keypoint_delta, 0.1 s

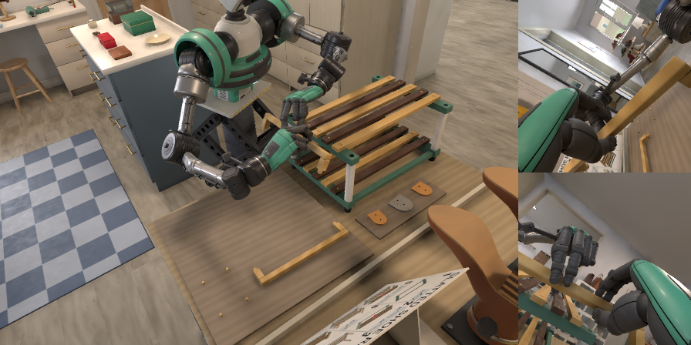R 61 549 751, 75 45 48, 37 -90 25, 15, tips 15 32 125, 24 62 125, 7 62 125, -10 43 56, -22 42 51. L 32 553 819, -22 79 -57, 75 51 41, 13, tips 15 -32 124, 25 -59 126, 7 -59 125, -10 -41 57, -21 -40 52. Base. Camera 839, -7 65 76, 99 11 0

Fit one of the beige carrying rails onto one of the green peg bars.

R500500500498506499502495502t500496500i500504500m500504500r500500501l500499501 L500500500490493495509505505t503477492i497512496m499508497r499499500l500500500 B500500500
